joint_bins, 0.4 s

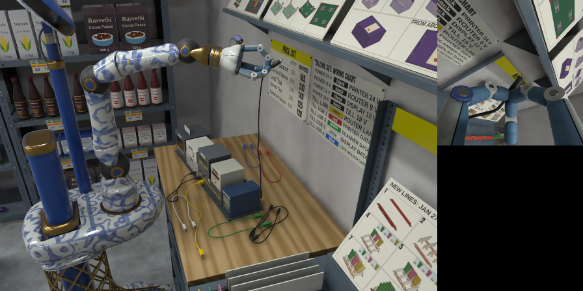R joints 1 -7 -30 85 -15 20 72, 513 -328 1522, 80 -58 -16, -44 -75 49, 0, tips 0 -9 134, 5 3 132, -8 6 134. Torso joints 567. Base. Camera -40 -1182 1790, 36 81 -46, 91 -42 -2

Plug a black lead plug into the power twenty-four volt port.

125 130 124 118 136 139 120 0 128 128 128 128 128 128 128 128 128 128 128 128 128
